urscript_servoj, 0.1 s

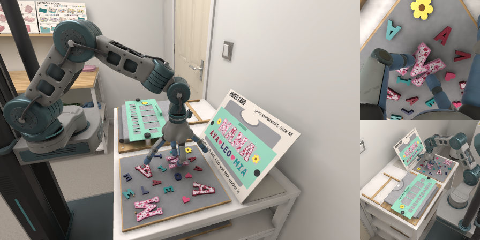R joints 98 -85 34 91 0 55 76, 459 -259 48, 0 0 -100, 3 -100 0, 34, tips 0 -25 157, 114 0 146, 0 28 157, -112 0 147. Torso joints 577. Base. Camera 307 -775 507, 26 83 -49, 96 -28 2
servoj([1.7030, -1.4832, 0.5943, 1.5930, -0.0004, 0.9542, 1.3201])
rq_move(200)
set_thumb([0.000, -0.025, 0.157])
set_index([0.114, 0.000, 0.146])
set_middle([0.000, 0.028, 0.157])
set_ring([-0.112, 0.000, 0.147])
set_torso([0.577])
set_base([0.000, 0.000, 0.0000])

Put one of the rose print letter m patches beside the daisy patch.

servoj([1.6841, -1.4976, 0.5108, 1.6040, -0.0001, 1.0277, 1.3525])
rq_move(225)
set_thumb([0.000, -0.022, 0.156])
set_index([0.111, 0.000, 0.148])
set_middle([0.000, 0.023, 0.156])
set_ring([-0.113, 0.000, 0.147])
set_base([0.000, 0.000, 0.0002])
